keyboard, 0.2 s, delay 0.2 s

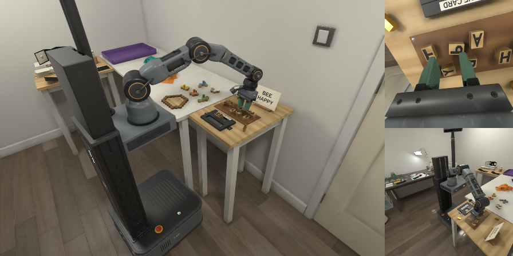R 253 634 1039, -21 97 -11, -55 -2 84, 37. Base. Camera 702, -3 59 80, 100 5 0

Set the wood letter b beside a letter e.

> a3 f5 w11 k2 e1 j2
